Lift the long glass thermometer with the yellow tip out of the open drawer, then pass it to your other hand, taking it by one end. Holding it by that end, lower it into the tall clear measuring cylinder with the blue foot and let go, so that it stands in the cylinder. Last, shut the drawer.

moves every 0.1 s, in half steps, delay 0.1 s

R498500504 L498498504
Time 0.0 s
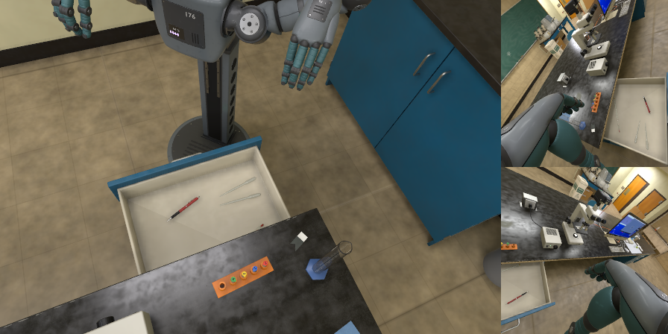C562 R445606386500600500461500408096t515488623i521606624m504606625r487607622l472604602e418593454 L538626382500600500538500592096t515512623i521394624m504394625r487393622l472396602e578623441

R498504504 L498504504
R498516504e502518498 L500516504e500518498
R500532504e504536498 L500532502e500534498
R500546504e500544498 L498544502e500546498
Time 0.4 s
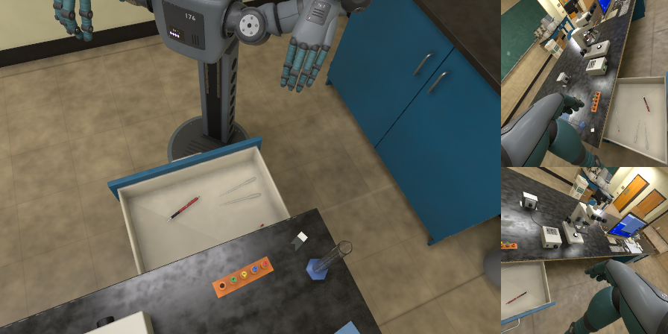C562 R445610386500600500461500408096t515488623i521606624m504606625r487607622l472604602e418597454 L538630382500600500538500592096t515512623i521394624m504394625r487393622l472396602e578627440

R500552504e494544500 L498552502e504552498
R498548504e496542500 L500548504e504548498
R498540502e500540498 L500540504e500542500
R498536504e502540498 L498536504e500538500
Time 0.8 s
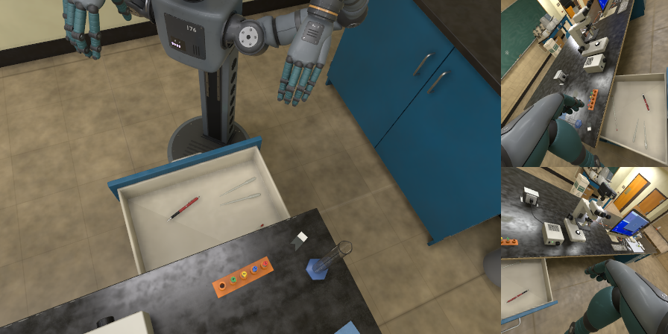C562 R445620386500600500461500408096t515488623i521606624m504606625r487607622l472604602e417606454 L538640382500600500538500592096t515512623i521394624m504394625r487393622l472396602e579638440

R500538504e504540498 L498536504e498538498
R500534504e506540496 L500532504e498536500
R500522502e512536495 L500522504e494526502
R498508502
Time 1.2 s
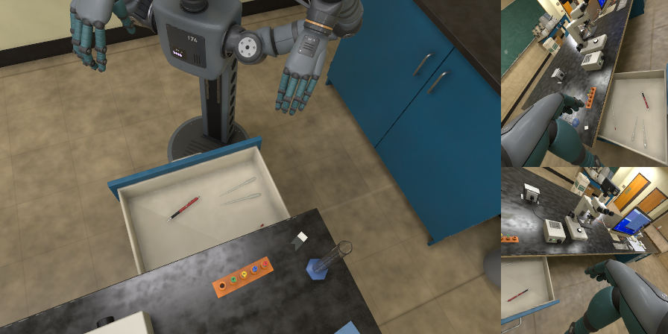C562 R445628386500600500461500408096t515488623i521606624m504606625r487607622l472604602e418615453 L538648382500600500538500592096t515512623i521394624m504394625r487393622l472396602e578645441

L498500502
hold
hold
hold
Lt501500500i500499500
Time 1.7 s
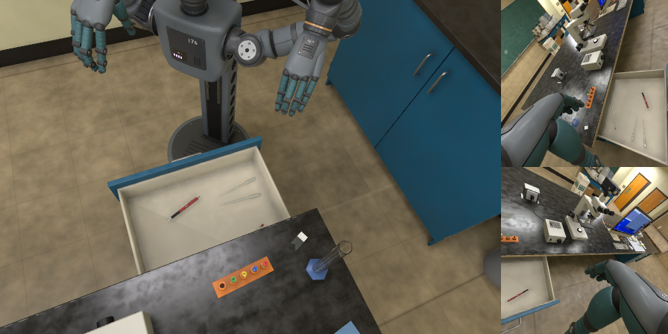C562 R445628386500600500461500408096t515488623i521606624m504606625r487607622l472604602e418615453 L538648382500600500538500592096t515512623i521394624m504394625r487393622l472396602e578645440

Lt518488503i502490496m500494499r500499500
Lt546459497i506480489m500482496r498489496l498497498
Lt556427479i510467477m501465487r495477489l491491493
Lt538417465i511470475m502459477r492470482l486484486
Lt512439468r492475482l485484484
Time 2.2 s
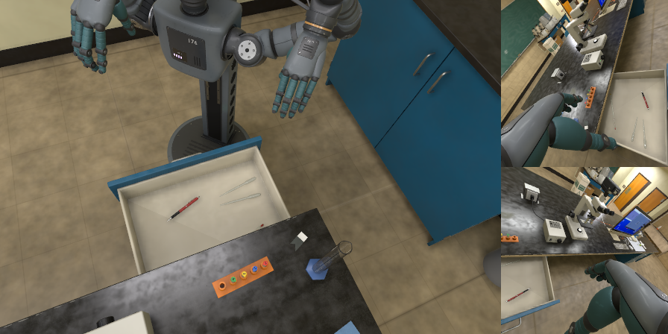C562 R445628386500600500461500408096t515488623i521606624m504606625r487607622l472604602e418615453 L538648382500600500538500592078t569463615i528372612m504367618r484377615l467392600e578645440

Lt495468481m501485487r495484485l487487485
Lt493488494i501494493m500493492r497489488l491494491
Lt496494497i501495493
L500506504500498500500t498496497i500499499m500504505r501507508l498501501
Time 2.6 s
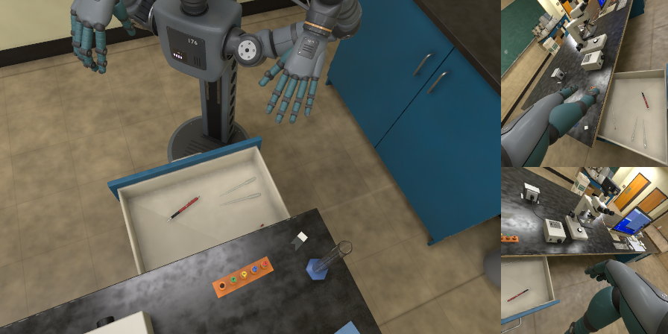C562 R445628386500600500461500408096t515488623i521606624m504606625r487607622l472604602e418615453 L538648382500600500538500592050t570416589i534358598m506344599r477354595l452378584e578645440

L500530502506494502500i499506506m500512513r501511512l501507507
R500500504 L500558502512490505500i499508508l502508509
L500584500516486507500i499509508m500511509r501510508l502509508
L498602500519482509500i499504504m500504503r501505504l501504504e522564494
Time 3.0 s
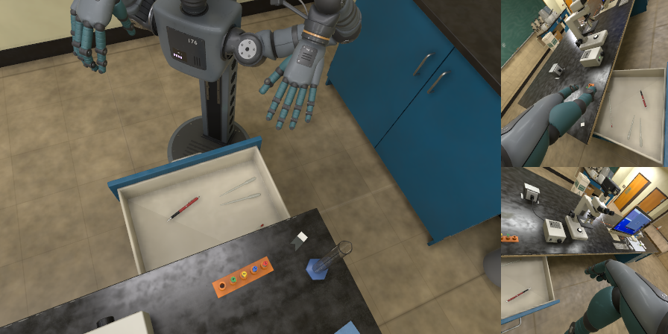C562 R445628386500600500461500408096t515488623i521606624m504606625r487607622l472604602e418615453 L538657382497600506533495594039t568413587i533363604m506354610r478363606l452384591e582654438

L496610498521480509500i499505504m500506504r501505504l501504503e517552513
L496610498519480509500i500501500m500502502r500501500l500500501e510534529
L496612498519480509500t499499500i500502501m500504503r500503502l501502501e506520534
L494612498519478509500t497498499i499506504m500508506r501506504l501504503
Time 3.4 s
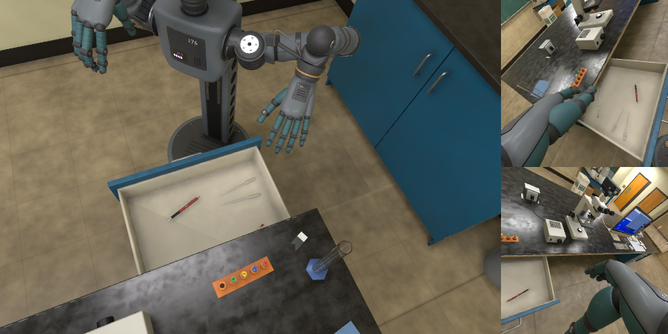C562 R445628386500600500461500408096t515488623i521606624m504606625r487607622l472604602e418615454 L537681382487597521520482596033t568413587i532368608m506360615r479369610l453387594e584662443

L492614495520476507500t495496498i499509506m500510507r501510507l502505503
L490612493518476507500t498498499i500502502m500500501r500499500l500501501
L489612491516476507500t503502501m500496497r499496498
L487610489514476505500
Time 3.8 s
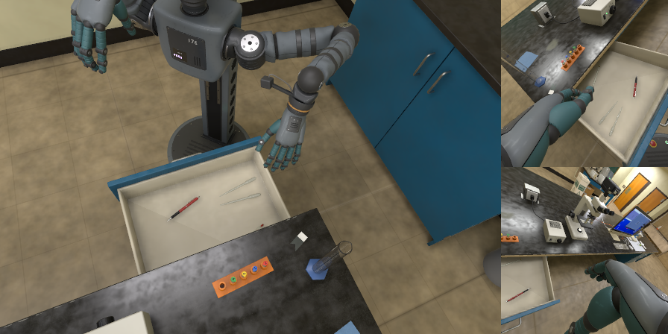C562 R445628386500600500461500408096t515488623i521606624m504606625r487607622l472604602e418615453 L535707380476592532504468595025t565410585i532374612m506366619r480374614l455391597e584661444

L481610487512474503500
L477608482510472501500
L469604478506472498500
L462598473502470496500
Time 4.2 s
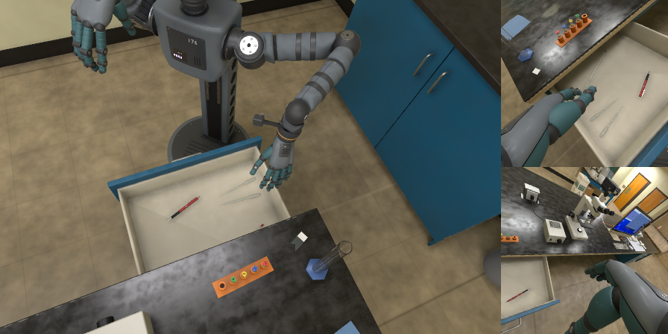C562 R445628386500600500461500408096t515488623i521606624m504606625r487607622l472604602e418615453 L530731377467588535486459590030t568412587i532372611m506363616r479370612l454391597e584664432

L450588467497468490500
L439574458491466483500
L427550449482468475500
L420528442474470470500
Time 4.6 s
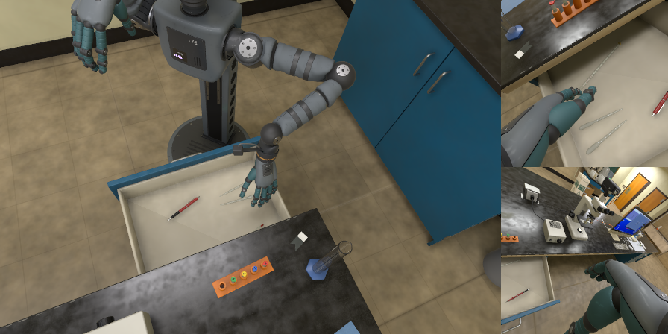C562 R445628386500600500461500408096t515488623i521606624m504606625r487607622l472604602e418615454 L519750368469592525462464585030t568412587i532372611m506363616r479370612l454391597e577681410

L416516438470470468500e399596391
L416514436470472466500e375584399
L416522436472474466500e359572418
L420538438474476466500e354564442
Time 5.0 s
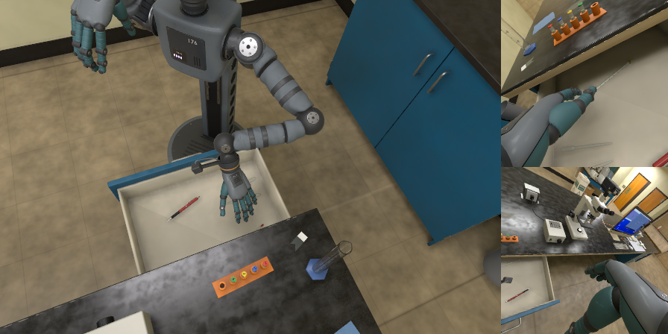C562 R445628386500600500461500408096t515488623i521606624m504606625r487607622l472604602e418615454 L501755353490600500439494579030t568412587i532372610m506363616r479370612l454391597e551700389

L434556441478482472500e368552467
L454570447481486479500e391542487
L477568462489492487500
L494554478
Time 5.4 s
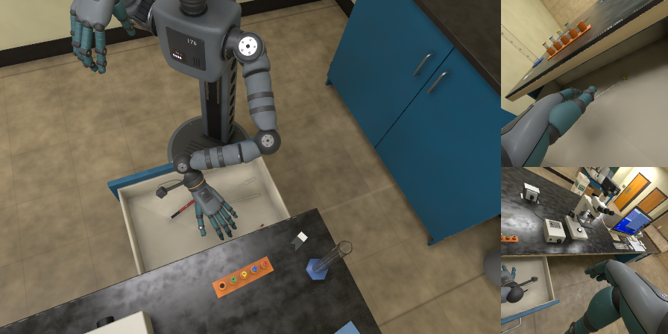C562 R445628386500600500461500408096t515488623i521606624m504606625r487607622l472604602e418615454 L489768340511598485430519569030t568412587i532372610m506363616r479370612l454391597e527709384

L503532490498500500500
L502510500
hold
hold
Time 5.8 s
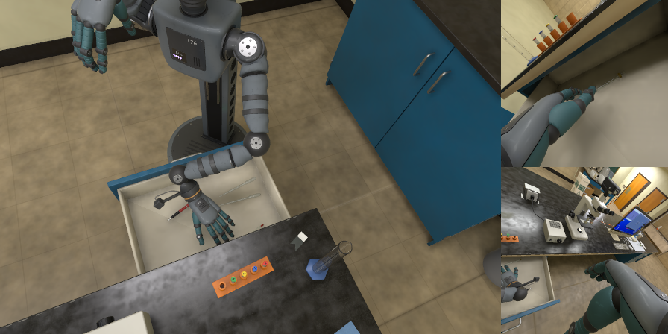C562 R445628386500600500461500408096t515488623i521606624m504606625r487607622l472604602e418615454 L489773337512598483430520568030t568412587i532372610m506363616r479370612l454391597e526711385

hold
hold
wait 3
L515504489502500498500
L530510472502502498500
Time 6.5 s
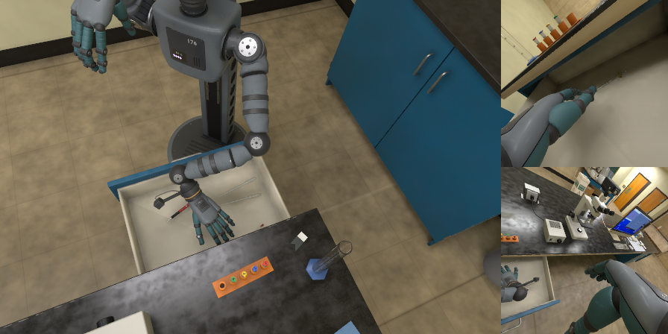C562 R445628386500600500461500408096t515488623i521606624m504606625r487607622l472604602e418615454 L491774336512598484430520568030t568412587i532372610m506363616r479370612l454391597e526711385

L541514463502504498500
L541520463502504498500
L528528476
L511534493500500498500
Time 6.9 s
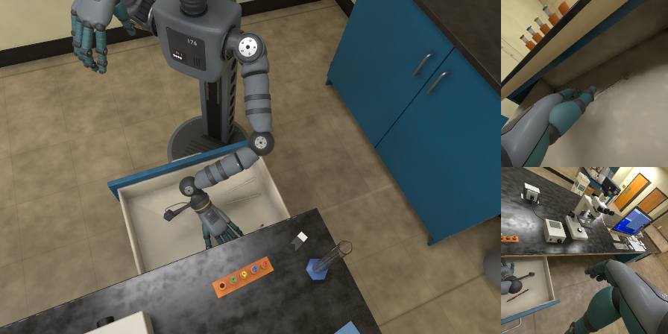C562 R445628386500600500461500408096t515488623i521606624m504606625r487607622l472604602e418615454 L499779329513598486431519570030t568412587i532372610m506363616r479370612l454391597e529711386

L500530502
L498518504
L493508510
L487502517500502500500e494498500
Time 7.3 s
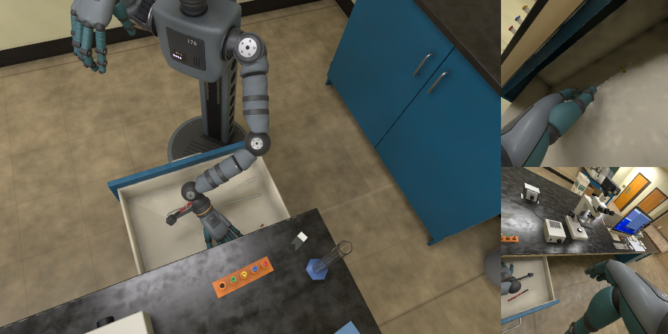C562 R445628386500600500461500408096t515488623i521606624m504606625r487607622l472604602e418615454 L498784329514598486431520570030t568412587i532372610m506363616r479370612l454391597e526713387

L485498521500504500500
L484496525500504502500
L480496533502506502500
L477496537502510502500
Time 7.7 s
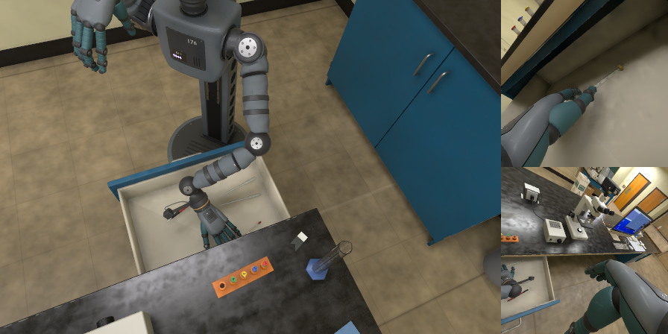C562 R445628386500600500461500408096t515488623i521606624m504606625r487607622l472604602e418615454 L494784335512598486434519573030t568412587i532371610m506362616r479370612l454391597e527713387

L477496541504512502500
L479496543504514502500
L481494543504516502500
L483494545506516502500
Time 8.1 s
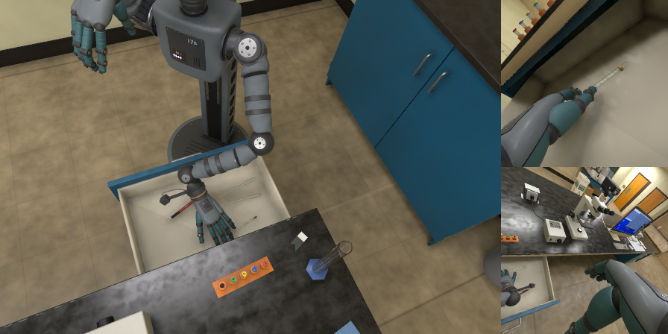C562 R445628386500600500461500408096t515488623i521606624m504606625r487607622l472604602e418615454 L489783343509599487442516580031t568412587i532371610m506362616r479370612l454391597e530714388

L483494545506514504500
L485494545506516504500e514494501
L487494545508518503500
L489494543508516503500
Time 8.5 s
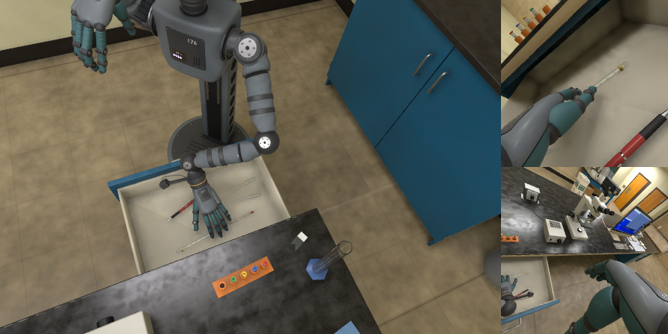C562 R445628386500600500461500408096t515488623i521606624m504606625r487607622l472604602e418615454 L486782353505599491452510587031t568412587i532371610m506362616r479370612l454391597e534713388

L491494543508516503500
L493494540506516502500
L494494532504512502500
L496496524504508502500
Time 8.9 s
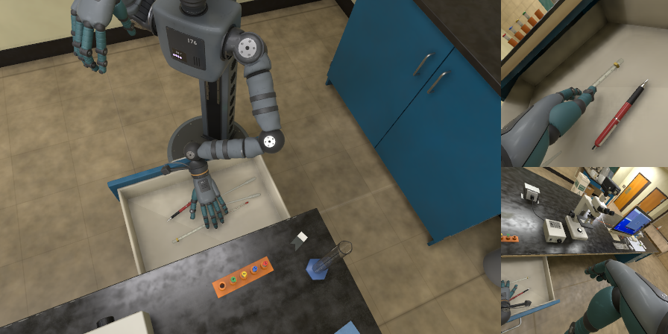C562 R445628386500600500461500408096t515488623i521606624m504606625r487607622l472604602e418615454 L484780362502600495462505592031t568412587i532371610m506362616r479370612l454391597e537712389

L499498518504506502500
L499498516504506500500
L497498510502504500500
hold
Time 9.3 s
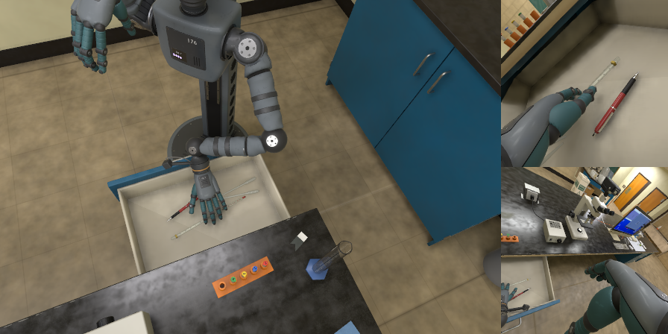C562 R445628386500600500461500408096t515488623i521606624m504606625r487607622l472604602e418615454 L484780365501600497466503594031t568412587i532371610m506362616r479370612l454391597e539712390

hold
L500498502
hold
hold
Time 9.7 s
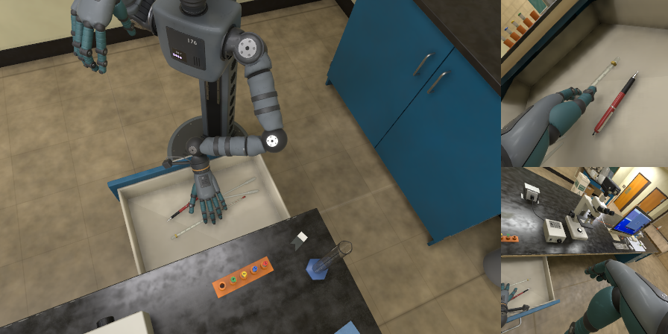C562 R445628386500600500461500408096t515488623i521606624m504606625r487607622l472604602e418615454 L484780365501600497466503594031t568412587i532371610m506362616r479370612l454391597e539712390

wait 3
Ri498500500m500487500r500495501
Ri496500500m500461491r500472499l501485506
Ri495500500m501443468r501440477l505454502
Rm502452453r502440452l507436478
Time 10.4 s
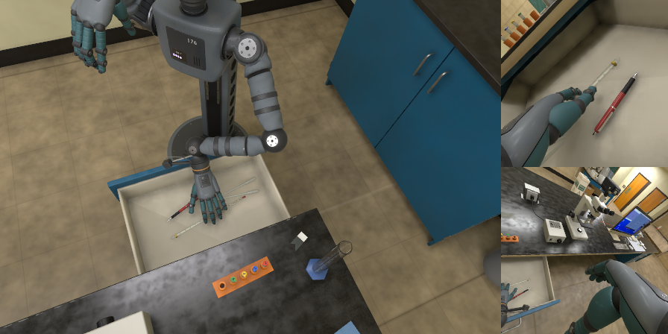C562 R445628386500600500461500408090t515488623i518605624m504580622r487589622l472596606e418615454 L484780365501600497466503594031t568412587i532371610m506362616r479370612l454391597e539712390

Ri498500500m502476459r504464447l506451454
Rm501494478r502491466l504479458
Rl501499476
Rr500501497l501501495
